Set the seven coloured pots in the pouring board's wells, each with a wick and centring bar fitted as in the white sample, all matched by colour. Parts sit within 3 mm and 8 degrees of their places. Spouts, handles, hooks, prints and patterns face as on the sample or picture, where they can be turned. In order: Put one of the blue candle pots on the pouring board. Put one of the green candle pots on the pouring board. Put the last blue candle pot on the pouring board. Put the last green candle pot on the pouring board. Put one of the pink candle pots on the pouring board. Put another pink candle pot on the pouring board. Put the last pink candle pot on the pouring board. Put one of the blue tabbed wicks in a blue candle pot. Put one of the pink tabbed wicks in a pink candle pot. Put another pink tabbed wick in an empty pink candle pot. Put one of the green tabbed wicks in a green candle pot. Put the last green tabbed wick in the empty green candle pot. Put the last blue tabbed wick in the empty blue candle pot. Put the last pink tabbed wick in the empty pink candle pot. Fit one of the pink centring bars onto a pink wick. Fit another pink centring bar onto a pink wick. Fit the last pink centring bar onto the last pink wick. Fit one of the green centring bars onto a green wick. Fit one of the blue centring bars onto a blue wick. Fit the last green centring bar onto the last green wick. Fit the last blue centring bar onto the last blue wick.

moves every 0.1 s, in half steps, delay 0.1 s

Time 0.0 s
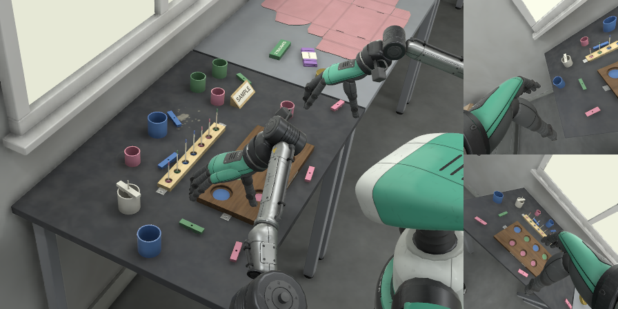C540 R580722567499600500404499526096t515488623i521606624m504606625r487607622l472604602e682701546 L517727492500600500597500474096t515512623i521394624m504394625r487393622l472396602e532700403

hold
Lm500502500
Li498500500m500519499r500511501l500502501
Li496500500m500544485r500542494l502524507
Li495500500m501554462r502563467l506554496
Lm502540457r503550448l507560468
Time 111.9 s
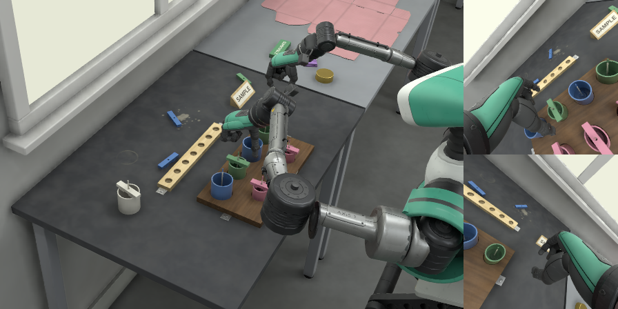C540 R557761642500600500411500546019t515523624i515570625m506544574r490540566l479539559e660737638 L526763579499600501576502436060t515505625i515402626m507456573r490458563l478461557e547719475

R500498500 L478482481502560499500r500501501l501500502
L476488477500560500500r500501501
L475496476500562500500
L475500476500562500500r500501501
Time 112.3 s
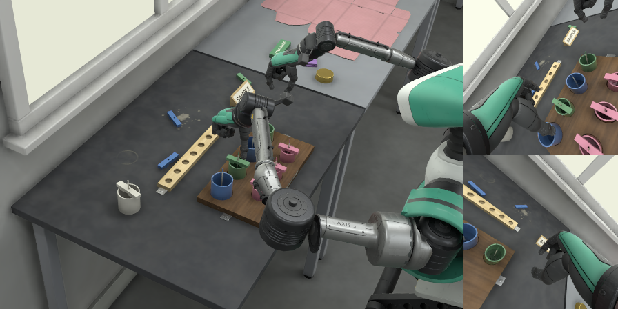C540 R557761642500600501411500546019t515523624i515570625m506544574r490540566l479539559e660737638 L521760574500600502543502410060t515505625i515402626m507456574r490459565l479461559e546722468

L473502477500560500500
L475502476500560500500
L475502476500560500500
L475504476500562500500
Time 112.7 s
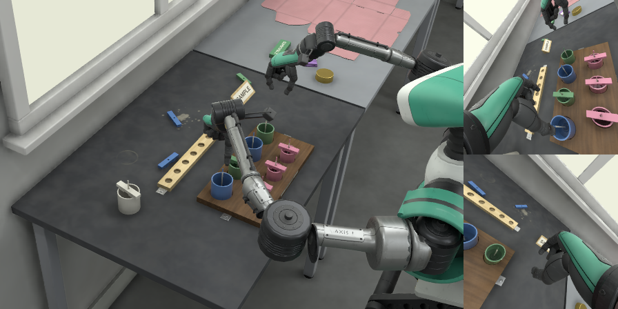C540 R556761642500600501411500546019t515523624i515570625m506544574r490540566l479539559e660737638 L516760569501600502502502400060t515505625i515402626m507456574r490460566l479461560e546728470

L473504477500562500500
L473504477500562500500
L473502477500560500500
L475504476501556502500
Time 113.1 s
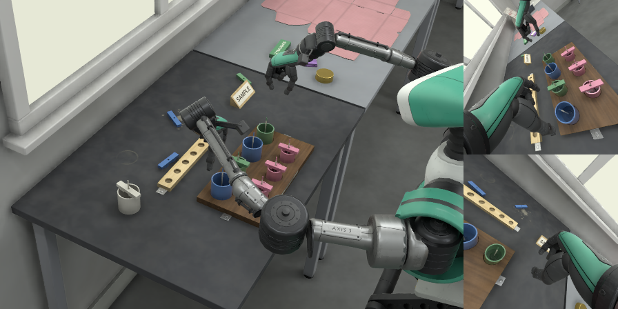C540 R556761642500600501411500546019t515523624i515570625m506544574r490540566l479539559e660737638 L511761564502600502460503409060t515505625i515402626m507456574r490460566l479461560e547729481

L479506478501536502500
L480510480
L487506487
L494502494
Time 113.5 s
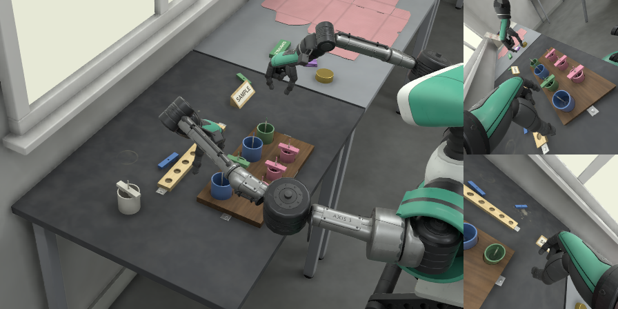C540 R556761642500600501411500546019t515523624i515570625m506544574r490540566l479539559e660737638 L507763560502600502441503419060t515505625i515402626m507456574r490460566l479461560e548728487

L499500498
hold
hold
B503499500
B508497500
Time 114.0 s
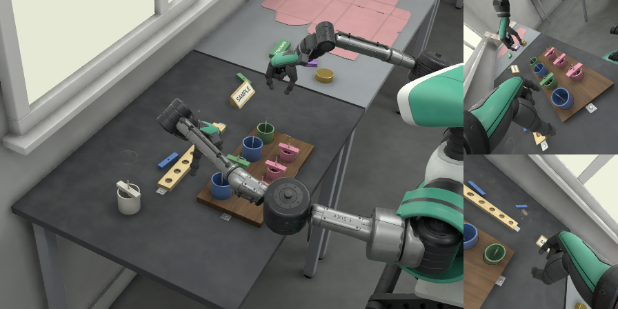C540 R556761642500600501411500546019t515523624i515570625m506544574r490540566l479539559e660737638 L506763560502600502441503419060t515505625i515402626m507456574r490460566l479461560e548728487

B515494500
B521492500
B526490500
B530488500
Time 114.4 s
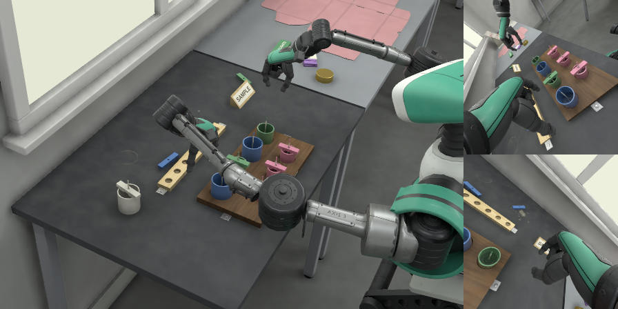C540 R552761647500600501411500546019t515523624i515570625m506544574r490540566l479539559e654737644 L502763565502600502442503419060t515505625i515402626m507456574r490460566l479461560e542728493

B533487500
B535487500
B535487500
B534486500
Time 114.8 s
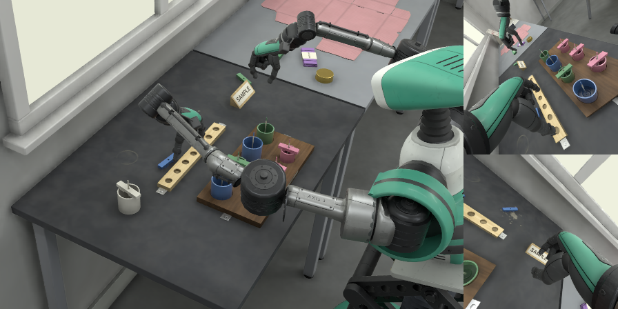C540 R542761658500600501411500546019t515523624i515570625m506544574r490540566l479539559e644737655 L492763576502600502442503419060t515505625i515402626m507456574r490460566l479461560e533728504

B533487500
B530488500
B526490500
B521492500
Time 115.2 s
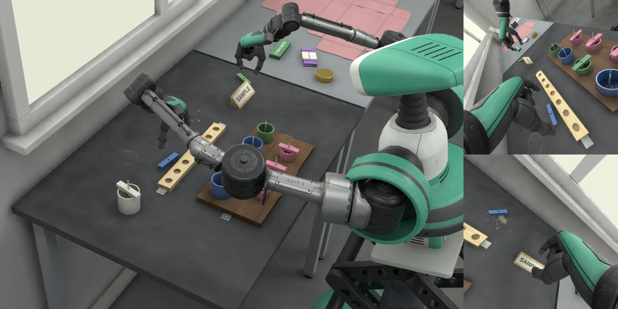C540 R533761669500600500411500546019t515523624i515570625m506544574r490540566l479539559e635737666 L483763587502600502441503419060t515505625i515402626m507456574r490460566l479461560e524728515

B515494500
B509497500
hold
hold
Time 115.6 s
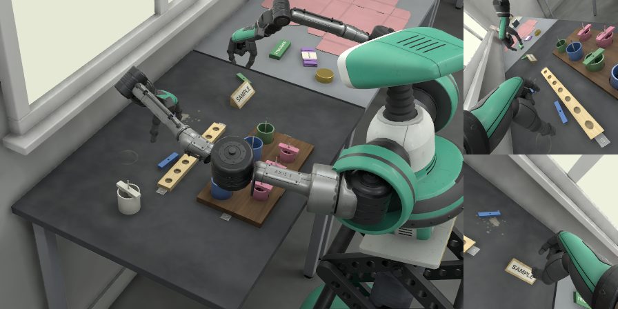C540 R529761673500600500411500546019t515523624i515570625m506544574r490540566l479539559e632737669 L478763591502600502442503419060t515505625i515402626m507456574r490460566l479461560e521728518

hold
hold
hold
hold
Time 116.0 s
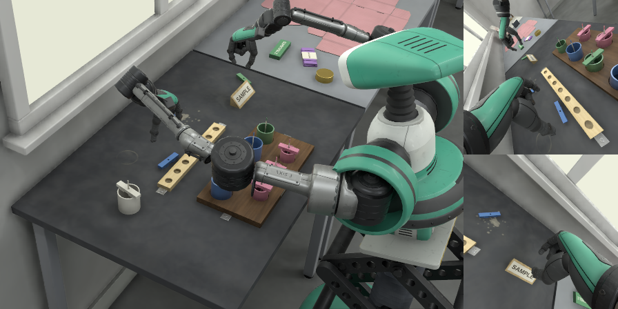C540 R529761673500600501411500546019t515523624i515570625m506544574r490540566l479539559e632737669 L479763591502600502442503419060t515505625i515402626m507456574r490460566l479461560e521728518

hold
hold
L503516501
L504540502
L504574502500502500500
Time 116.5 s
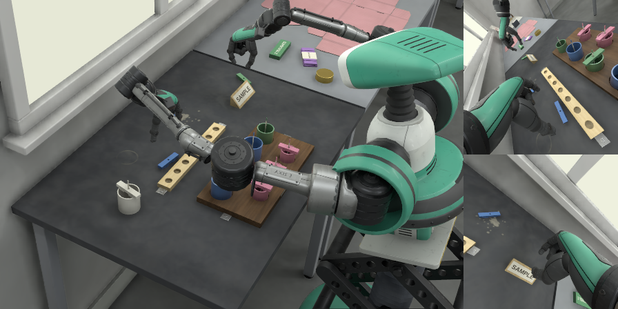C540 R529761673500600501411500546019t515523624i515570625m506544574r490540566l479539559e632737669 L479765591502600502442503419060t515505625i515402626m507456574r490460566l479461560e520730517

L505594504
L504586502
L501558502501500502500
L501526502
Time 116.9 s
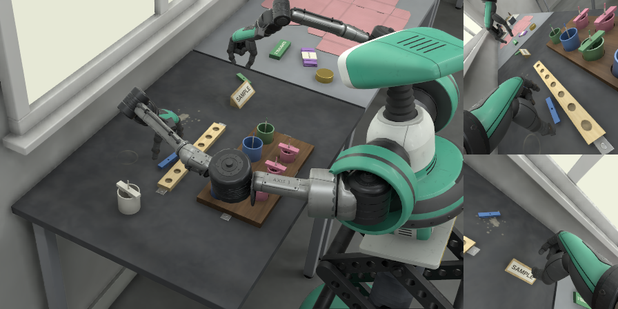C540 R529761673500600501411500546019t515523624i515570625m506544574r490540566l479539559e632737669 L479782592502600502441503419060t515505625i515402626m507456574r490460566l479461560e521738517

hold
hold
hold
hold
L502516499
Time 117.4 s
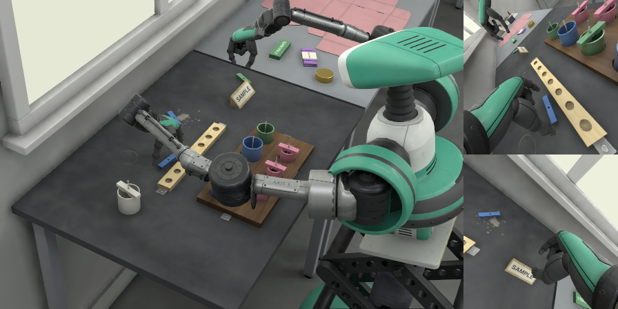C540 R529761673500600501411500546019t515523624i515570625m506544574r490540566l479539559e632737669 L479784592501600502441503419060t515505625i515402626m507456574r490460566l479461560e521739516

L504530500
L503536498
L500528500
L500516500
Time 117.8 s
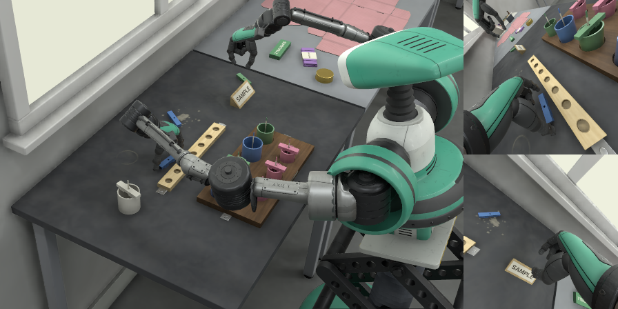C540 R529761673500600501411500546019t515523624i515570625m506544574r490540566l479539559e632737669 L480791592501600502441502419060t515505625i515402626m507456574r490460566l479461560e521742516

hold
hold
hold
R503508512500484500500 Lt500498500i500502500
R507518529500468500500 Lt500493500i500508500
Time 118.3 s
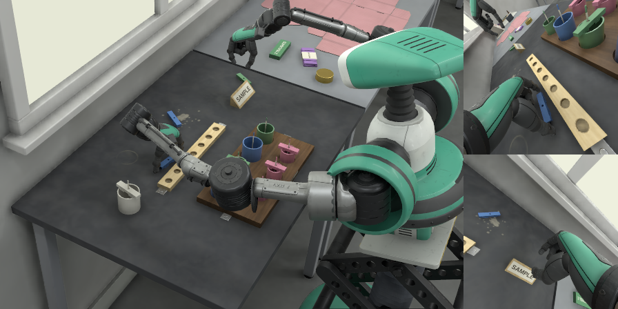C540 R529761673500600501411500545019t515523624i515570625m506544574r490540566l479539559e633737669 L480791592501600502441502419060t515505625i515402626m507456574r490460566l479461560e522742517

R512530547499452503500 Lt500489500i500511500
R513534556499442503500 Lt500490500i500510500
R514538558499436503500 Lt500499500i500501500
R512538559500434504500 Lt500496500i500505500m500500498r500500498l500500498
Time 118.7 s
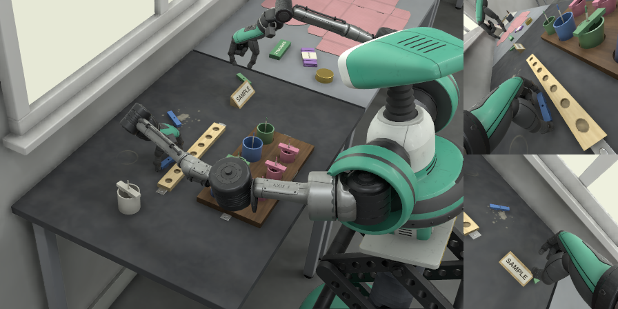C540 R531768682500600500401500511019t515523624i515570625m506544574r490540566l479539559e636740669 L480791592501600502441502419047t515496625i515412626m507456574r490460566l479461560e521742517

R512538559500434504500 Lm500500497r500500497
R514540558499434503500 Lt500494500i500506500m500500497r500500497l500500497
R511544555499434503500 L500490500t500493500i500506500m500500497r500500497
R509548547500438504500 L502478499500498500500m500500497r500500497l501500498e495486489
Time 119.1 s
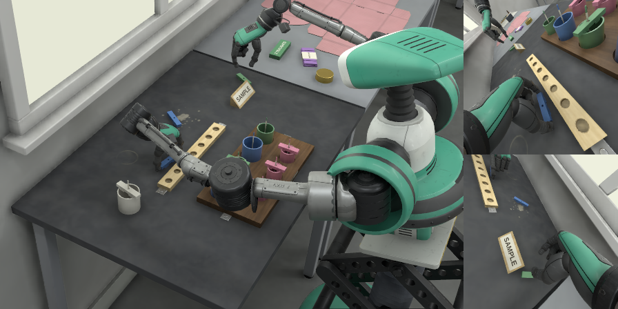C540 R533776694498600499406498466019t515523624i515570625m506544574r490540566l479539559e626742667 L480791592501600502441502419047t515496625i515413625m507456571r490460563l479460557e521742516

R507548529501458502500 L511462491500484500500m500500497r500500497l501499498
R505540516503480501500 L522454479498468501500i501507500m500500497r500499498l500499498
R503524505 L533454467500452500500
L541458464500442500500
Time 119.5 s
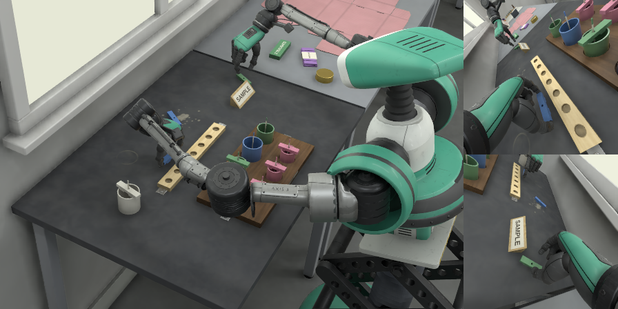C540 R534785700497600498418497443019t515523624i515570625m506544574r490540566l479539559e617743664 L482783590500600501454501411046t515496624i515413625m507456567r490459560l479460554e519740501

R503500501 L546466461502438499500i500506500m500499499r499499499l500500499
L549468461502438499500e511478395
L549472461501436497500e515472409
L548468464501436497500
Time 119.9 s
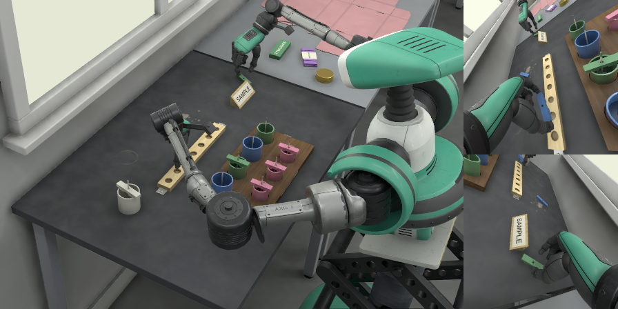C540 R535785700498600499418497443019t515523624i515570625m506544574r490540566l479539559e617743664 L491777582499600502496502400047t515496624i515413625m507455566r490459559l478459553e521737479

L547470462501438497500
L547470462499438498500
L547470462499436498500
L547468462500436500500
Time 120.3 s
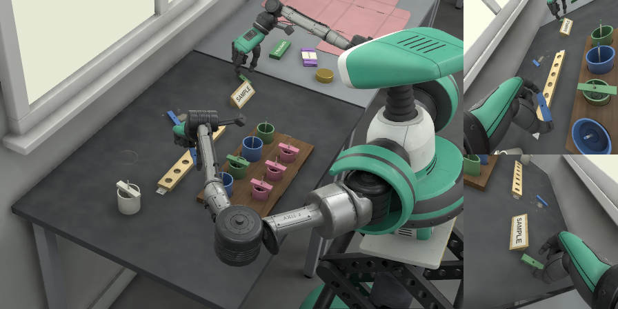C540 R535785700498600499418497443019t515523624i515570625m506544574r490540566l479539559e617743664 L501771574499600501539502408047t515496624i515413625m507455566r490459559l478459553e525732467

L546470461500436500500
L546470461499436498500
L544472462499436498500e498478504
L543474463499442498500
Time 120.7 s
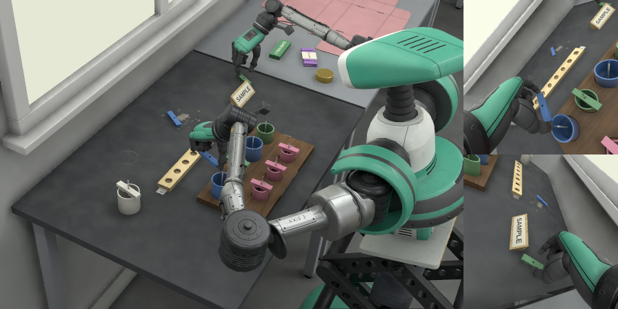C540 R535785700498600499418497443019t515523624i515570625m506544574r490540566l479539559e617743664 L510765566498600502576502435047t515496624i515413625m507455566r490459559l478459553e526729464

L535488470499462498500
L526502478499482498500
L514506489
hold
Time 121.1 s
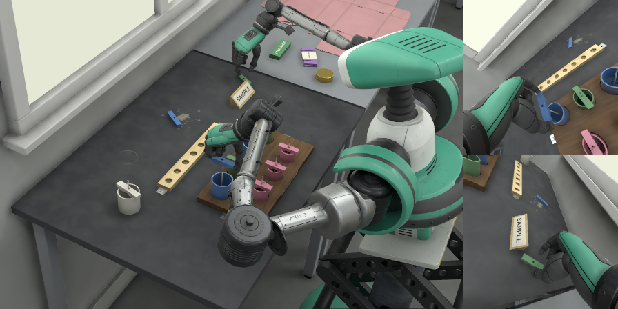C540 R535785700498600499418497443019t515523624i515570625m506544574r490540566l479539559e617743664 L517763561498600502589503454047t515496624i515413625m507455566r490459559l478459553e527728464

hold
L500500500497500499500
hold
hold
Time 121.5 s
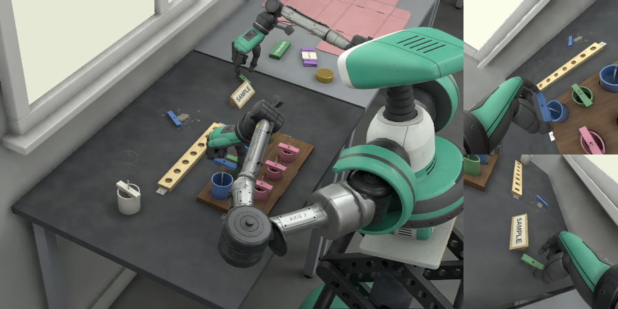C540 R535785700498600499418497443019t515523624i515570625m506544574r490540566l479539559e617743664 L517763560498600500589502454047t515496624i515413625m507455566r490459559l478459553e526728465

hold
R499514498 L500508500
R499530498 L500518500
R499536498 L500528500
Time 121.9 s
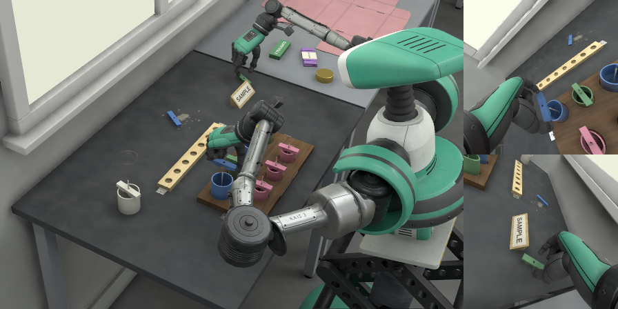C540 R534788700498600499418497443019t515523624i515570625m506544574r490540566l479539559e617744664 L517765560498600500589501454047t515496624i515413625m507455566r490459559l478459553e526728465

R500526500 L500534500
R502514499 L500542500
L500544500
R500500500 L502536499
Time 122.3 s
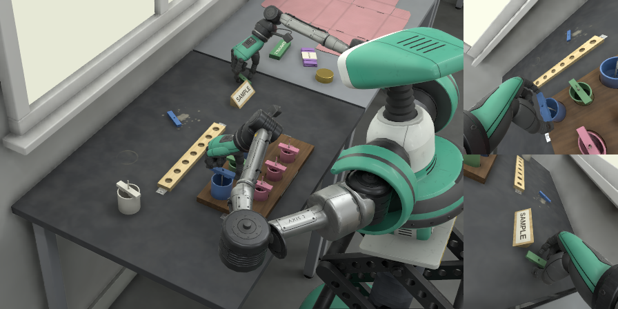C540 R534792700498600499418497443019t515523624i515570625m506544574r490540566l479539559e617746664 L517773561499600500589501454047t515496624i515413625m507455566r490459559l478459553e527732464

L502522499
hold
L500502500
hold
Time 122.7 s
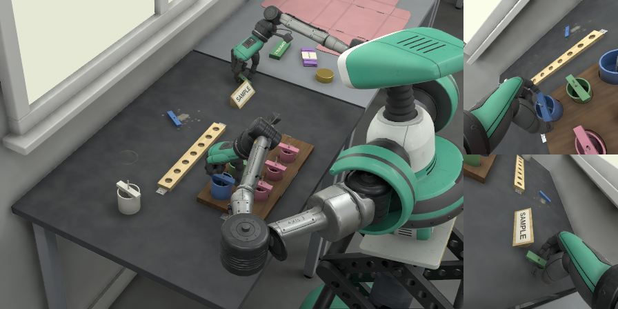C540 R534792700498600499418497443019t515523624i515570625m506544574r490540566l479539559e617746664 L517776560498600500589501454047t515496624i515413625m507455566r490459559l478459553e527733464

hold
hold
R500498500499498503500t500501500i500498500 Lt500495500i500505500
Rt500504500i500495500 Lt500498500i500502500
Lt500501500i500499500
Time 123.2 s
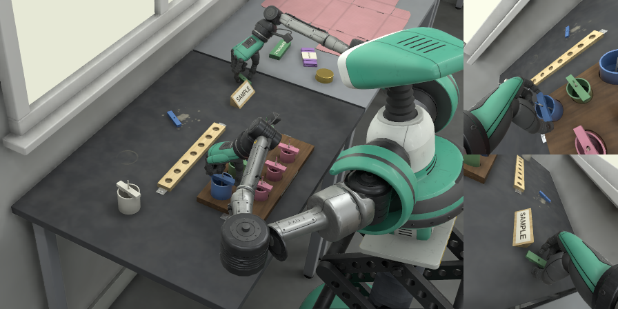C540 R534792700497600499418496443018t515524624i515569625m506544574r490540566l479539559e617746664 L517776560499600500589501454047t515496624i515413625m507455566r490459559l478459553e527733464

Rt500504500i500495500 Lt500501500i500499500
Rt500503500i500495500 Lt500502500i500498500
Rt499503500i500495500 L500496500t500502500i500498500
Rt500503500i501495500 L500484500t500505500i500494500m500500501r500500501l500500501
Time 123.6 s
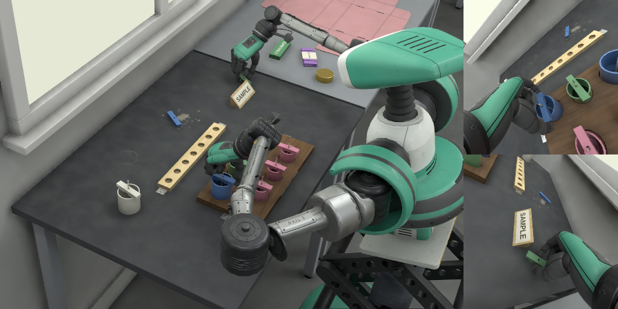C540 R534792700496600499418496443010t515528624i515563625m506544574r490540566l479539559e617746664 L517776560499600500589501454050t515498624i515411625m507455566r490459559l478459553e527733464

R499498498t500503500i501495500 L500464500i500493500m500501504r500500502l501501502
R500490500t500503500i500495500 L495436496i500495500m500501505r500500504l501501504e500470500
R502478499t500501500i500499500 L486416490m500500505l501501504
R503454493500496500500t500503499i500496498m500500499r500500499e506478506 L463428472m500500504r500500503l500501504
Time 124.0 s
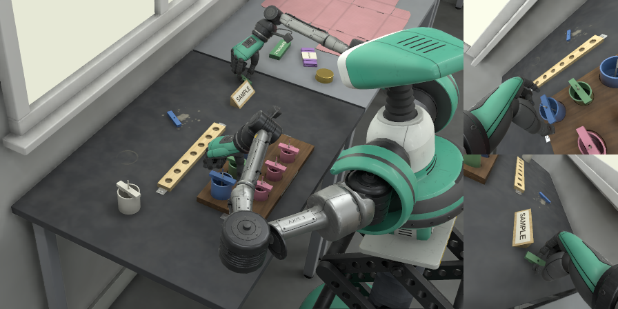C540 R534791700496600499418496443006t515530624i516559626m506544574r490540566l479539559e617745664 L516767560498600500589502454058t515503624i515403625m507456570r490459562l479460556e527728464

R504434481500492500500t500506498i501494497m500500497r500500497l500500498 L442454454r500500502l500500502
R508428450500488500500i501494498 L421484437499500498500m500500502r500500502
R514442415500484500500t501507499m500500497r500500497l500500497 L415504431
R519456390499480498500m500500497r500500497 L429508446r500501501
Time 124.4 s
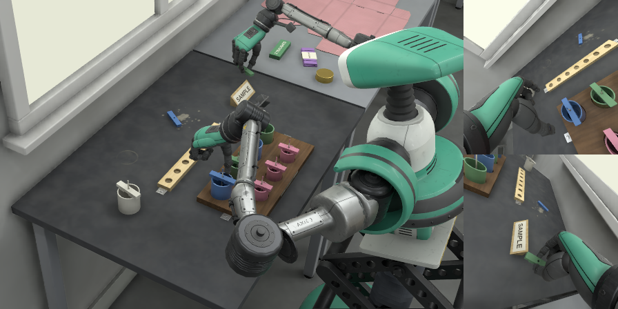C540 R535779693496600499422496438005t515531624i516558625m506544572r490540564l479539557e624743666 L503759550499600500589500454058t515503624i515403625m507456574r490459565l478461559e534727453

R522466376499478498500t501506499m500500497r500500497l500500498 L454504466
R524472368498478501500i501494498m500500497r500500497l500501498e551500510 L479502485r500501501
R523474366498478501500
R522474364497476499500m500500497r500501498l500501498
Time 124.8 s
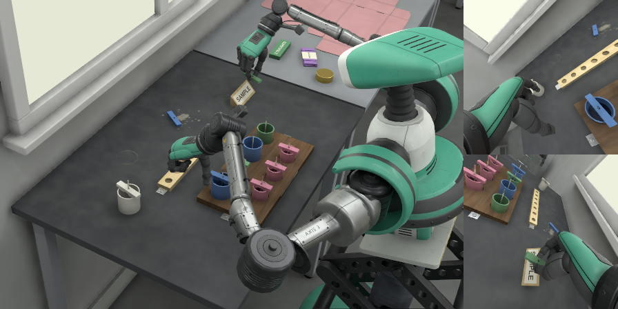C540 R540772668496600498432496427005t515531624i516558625m506544568r490540560l478540554e634743668 L495760543499600500589500454058t515503624i515403625m507456574r490460566l478461559e536728450

R522472364497476499500
R523472366497478499500
R521474367497478499500r500502499
R519478375497480499500e486498500
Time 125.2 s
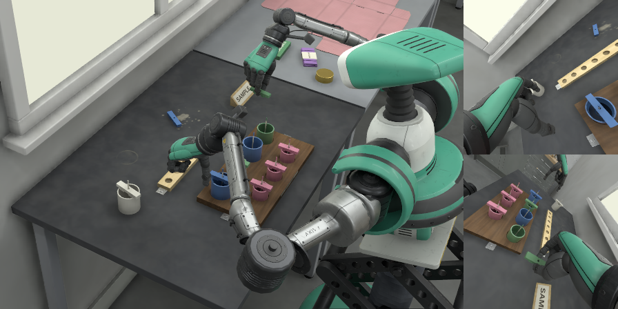C540 R544767640497600497445496417005t515531624i516558625m507544566r490541559l478541553e635744668 L495760543499600500589500454058t515503624i515403625m507456574r490460566l478461559e536728450

R518482391498482501500
R513496425
R507508455
R502510482499498498500
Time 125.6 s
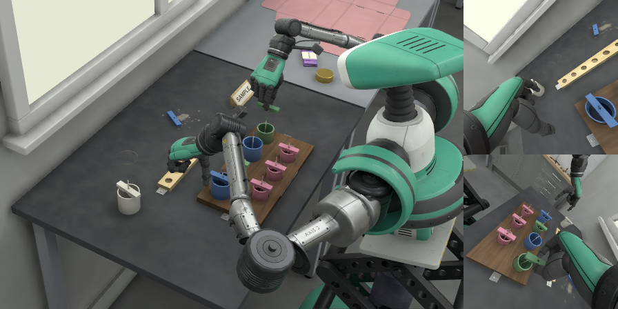C540 R548764621497600497453496412005t515531624i516558625m507544566r490542558l478541553e633744668 L495760543499600500589501454058t515503624i515403625m507456574r490460566l478461559e536728450

hold
hold
hold
hold
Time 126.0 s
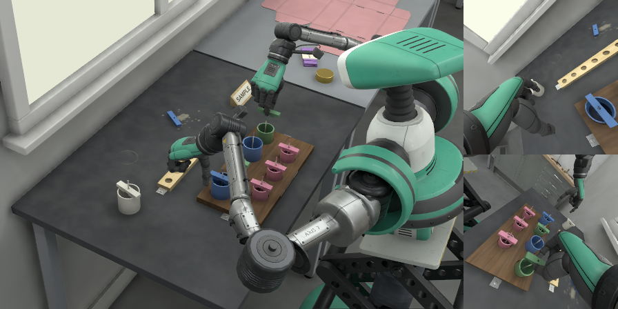C540 R548765619498600496454496411005t515531624i516558625m507544566r490542558l478541553e633744668 L495760543499600500589501454058t515503624i515403625m507456574r490460566l478461559e536728450

R498508501500502500500
R496520500
R496530500500504500500
R497536499
R500544500500504500500
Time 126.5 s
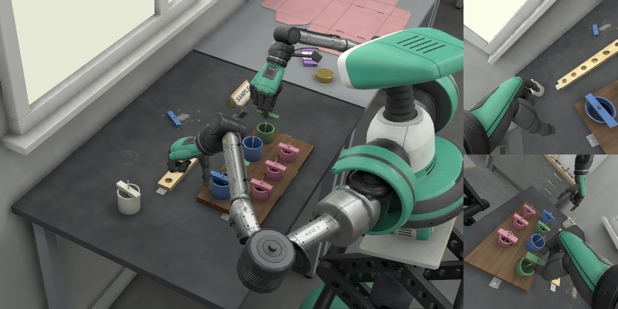C540 R547770620498600496452496412005t515531624i516558625m507544566r490542558l478541553e634746668 L495760543499600500589500454058t515503624i515403625m507456574r490460566l478461559e536728450

R500546500
R502536499
R500522500
hold
